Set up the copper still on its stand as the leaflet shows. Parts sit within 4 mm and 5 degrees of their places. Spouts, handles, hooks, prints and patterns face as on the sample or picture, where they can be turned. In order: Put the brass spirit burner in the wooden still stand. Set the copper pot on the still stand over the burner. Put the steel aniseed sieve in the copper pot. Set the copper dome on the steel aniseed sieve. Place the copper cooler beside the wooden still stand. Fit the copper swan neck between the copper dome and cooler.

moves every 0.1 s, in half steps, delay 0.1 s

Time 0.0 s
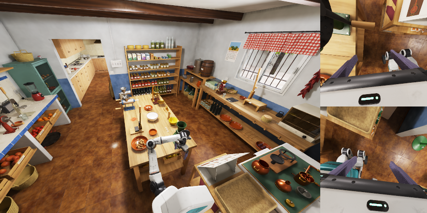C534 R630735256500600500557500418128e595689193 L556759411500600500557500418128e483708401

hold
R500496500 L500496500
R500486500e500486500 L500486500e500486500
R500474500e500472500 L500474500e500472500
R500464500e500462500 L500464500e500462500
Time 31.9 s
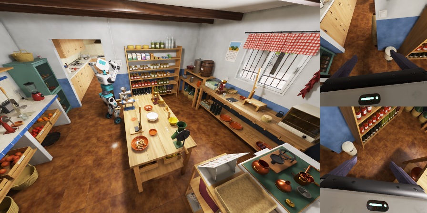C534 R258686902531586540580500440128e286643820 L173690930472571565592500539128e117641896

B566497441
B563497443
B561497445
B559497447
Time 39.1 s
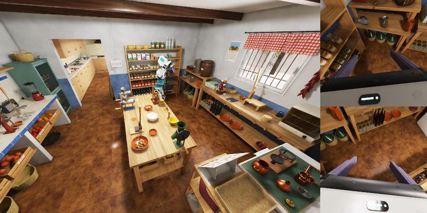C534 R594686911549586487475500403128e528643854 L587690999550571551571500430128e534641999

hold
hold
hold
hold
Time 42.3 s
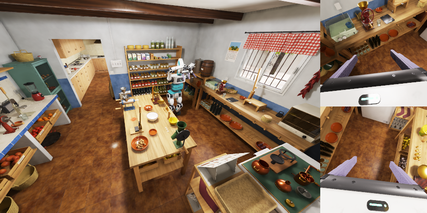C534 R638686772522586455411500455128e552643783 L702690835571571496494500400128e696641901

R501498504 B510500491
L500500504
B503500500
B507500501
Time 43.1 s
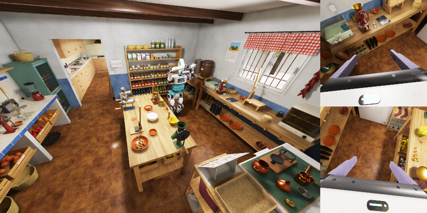C534 R642686763522586454410500457128e556643775 L705689826571571494492500400128e701641891

B529500500
B533500500
B537500500
B540500500
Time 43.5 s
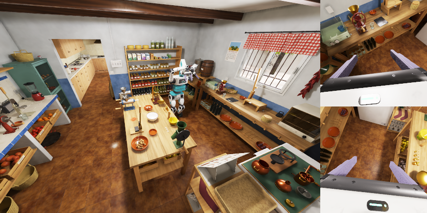C534 R648686749522586454410500457128e562643762 L712689812571571494492500400128e707641878

B544500500
B548500500
B551500500
B553500500
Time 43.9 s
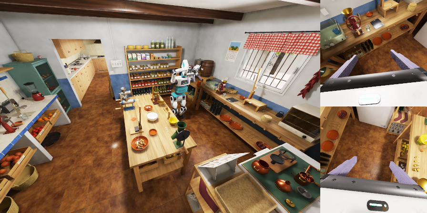C534 R657686730522586454410500457128e571643743 L721689793571571495492500400128e716641859

B556500500
B559500500
B562500500
B565500500
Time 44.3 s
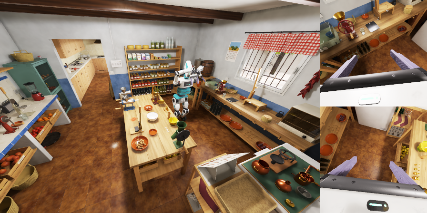C534 R669686707522586454410500457128e583643719 L732689769571571495492500400128e728641835

B566500500
B568500500
B569500500
B571500500
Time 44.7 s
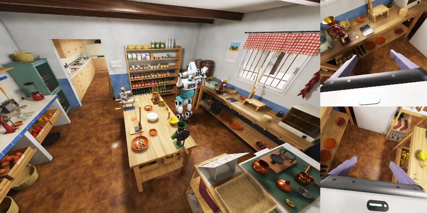C534 R682686679522586454410500457128e596643692 L746689742571571495492500400128e741641807

B572500500
B572500500
B573500500
B573500500
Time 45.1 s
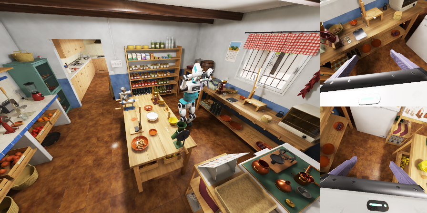C534 R696686650522586454410500457128e610643662 L760689713571571495492500400128e755641778

B573500500
B573500500
B572500500
B571500500
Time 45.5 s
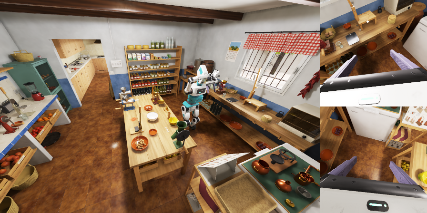C534 R710686620522586454410500457128e624643633 L774690683571571495492500400128e769641748

B570500500
B569500500
B568500500
B566500500
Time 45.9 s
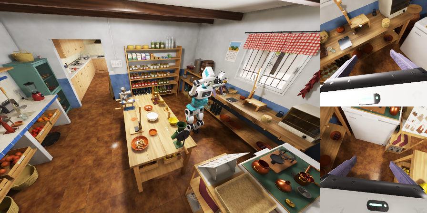C534 R724686592522586454410500457128e638643605 L788690655571571495492500400128e783641720

B563500500
B561500500
B559500500
B556500500
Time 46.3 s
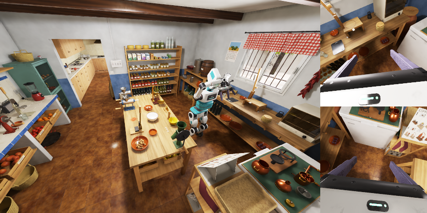C534 R736686567522586454410500457128e650643580 L800690630571571495492500400128e795641695

B553500500
B549500500
B546500500
B543500500
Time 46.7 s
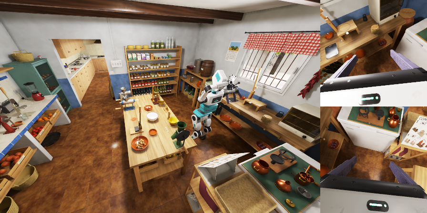C534 R746686547522586454410500457128e659643559 L809690610571571495492500400128e805641675

B540500500
B536500500
B532500500
B527500500
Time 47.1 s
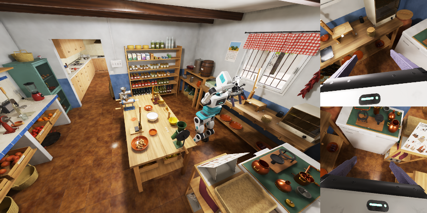C534 R753686532522586454410500457128e667643544 L817690595571571495492500400128e812641660

B523500500
B519500500
B515500500
B511500500
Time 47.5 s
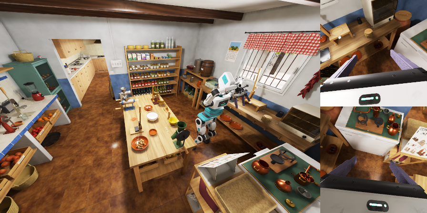C534 R757686524522586454410500457128e671643536 L821690587571571495492500400128e816641652

B507500500
hold
hold
hold
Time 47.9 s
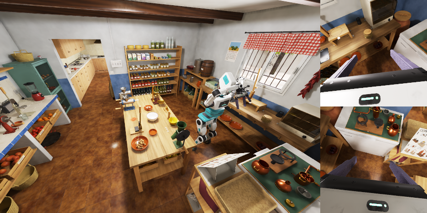C534 R757686522522586454410500457128e671643535 L821690585571571495492500400128e816641651

B504500500
B514500501
B527500503
B539500504
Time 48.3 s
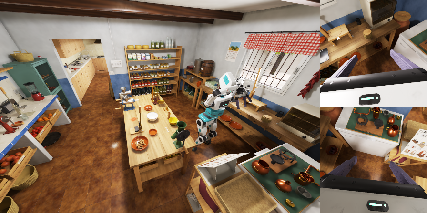C534 R760685518522586454410500456128e674643529 L824689581571570495493500400128e819641646

B549500505
B556500506
B560501506
B561501506
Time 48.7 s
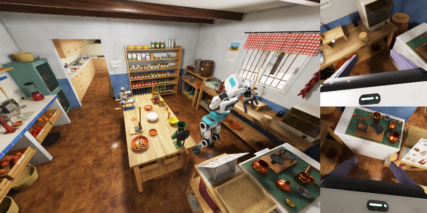C534 R772686496523586455411500455128e686643507 L835689560571571496494500400128e829641626

B558500506
B553500506
B546500505
B536500504
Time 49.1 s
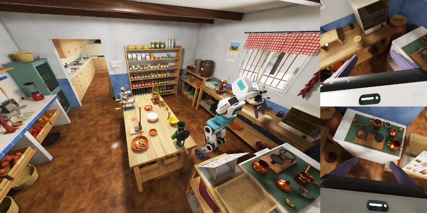C534 R785686475523586455412500453128e699643484 L847690540571571498496500400128e839641606

B524500502
B511500501
B506500502
B513500505
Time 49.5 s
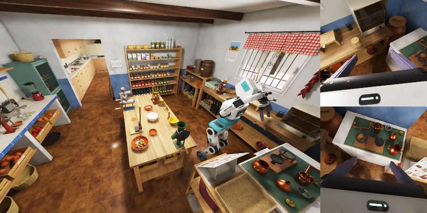C534 R789686469524586455412500453128e703643478 L850689535571571498497500400128e842641600

B527501509
B541501513
B551501516
B557500518
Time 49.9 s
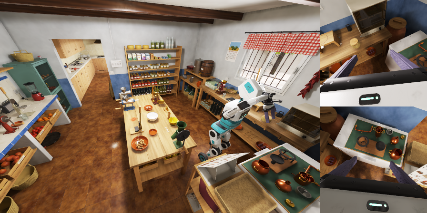C534 R801686456526586456414500449128e714643462 L859690524571571500500500400128e849641589

B560501519
B561501520
B558501519
B553501518
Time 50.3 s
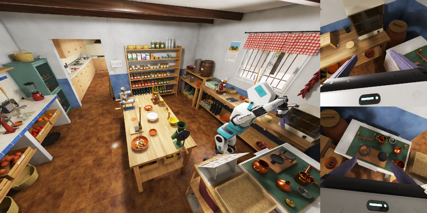C534 R821686436528586458417500444128e733643436 L875690507571571505507500400128e860641572

B545501515
B535500511
B523500507
B510500504
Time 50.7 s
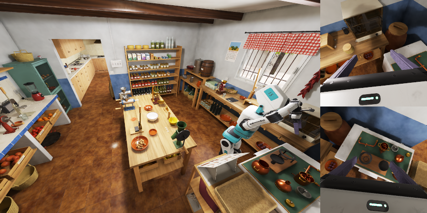C534 R833686424529586459419500441128e746643421 L885690497570571508510500401128e868641561

hold
hold
hold
hold
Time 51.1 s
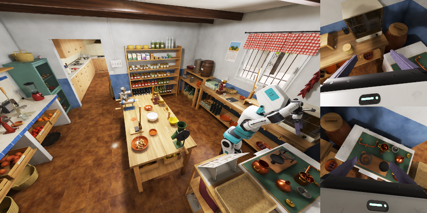C534 R833686425530586459419500441128e746643421 L884689498570571507511500401128e868641561

hold
hold
R490512487503502501500
R480526467
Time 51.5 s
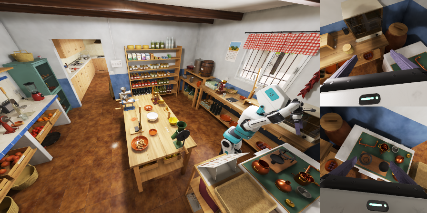C534 R832687423529587459419500441128e746643420 L885690498570571507511500401128e868641561

R469542445505504502500
R460552432508504503500
R457558425509504505500e454540456
R456560423509506505497e454542460
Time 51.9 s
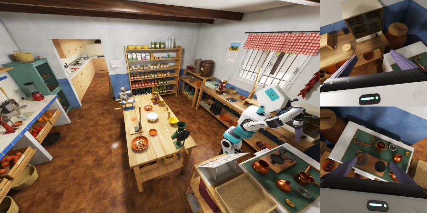C534 R824698409526589463417501444128e737651410 L885690498570571507510500401128e868641561

R454560424509506505500e455546462
R454562424509506505489e456548466
R453562422507506506500e459548469
R453560422507506506491e461548473
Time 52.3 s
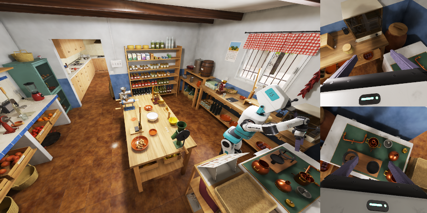C534 R814712391521592468415501447117e727662402 L885689498570571507510500401128e868641561

R456560423509506505500e463546478
R456560423508506503492
R454560424506506504500
R454560424507506506492
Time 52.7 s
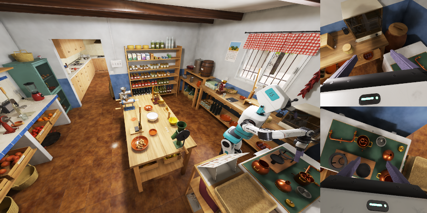C534 R804725374517595474413502451100e719673398 L885690498570571507510500401128e868641561

R455560421509506505500
R456560423508506503492e484532491
R454560424506506504500
R454558424507506506492
